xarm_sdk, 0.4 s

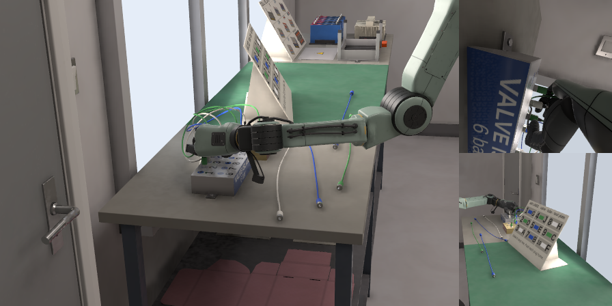R 723 54 72, 27 -88 -39, 96 26 9, 9, tips 23 36 129, 24 77 131, 8 52 90, -13 48 80. Base. Camera 275 1637 673, 23 -91 -35, -97 -23 -4
arm.set_servo_cartesian([723.0, 53.9, 71.8, 166.7, 66.5, 92.8])
arm.set_gripper_position(67)
arm.move_thumb(22.8, 36.4, 128.8)
arm.move_index(23.5, 76.8, 130.7)
arm.move_middle(8.2, 52.3, 89.9)
arm.move_ring(-13.3, 48.2, 79.5)
base.move(0.0, 0.0, 0.0)

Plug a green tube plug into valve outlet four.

arm.set_servo_cartesian([722.4, 52.8, 71.0, 166.6, 66.7, 92.6])
arm.set_gripper_position(63)
arm.move_thumb(22.5, 36.3, 128.4)
arm.move_index(23.8, 76.5, 130.3)
arm.move_middle(7.5, 53.5, 91.6)
arm.move_ring(-13.3, 48.3, 80.0)
